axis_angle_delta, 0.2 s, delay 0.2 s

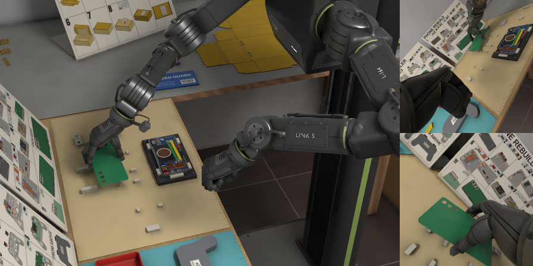R 606 12 52, 2 0 -100, 100 6 2, 69, tips 12 -3 105, 20 79 105, 5 78 105, -8 35 47, -18 35 42. L 396 272 126, 0 -1 -100, -92 39 0, 0, tips 18 -37 67, 14 -41 105, 5 -37 63, -9 -33 56, -19 -32 50. Base. Camera 749 1248 1084, -24 -75 -61, -95 31 0

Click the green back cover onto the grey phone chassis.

right position: -8.9 -0.7 0.1; rotation: 0.07 0.44 -0.90 3.0; gripper: 5.4; thumb: 0.0 0.9 0.1; index: 0.0 -0.7 0.1; middle: 0.0 -0.3 0.0; ring: 0.0 0.0 0.0; little: 0.0 0.0 0.0
left position: 0.0 0.0 0.0; thumb: 0.0 0.0 0.0; index: 0.0 0.0 0.1; middle: 0.0 0.0 0.0; ring: 0.0 0.0 0.0; little: 0.0 0.0 0.0
base: 0.0 0.0 0.0
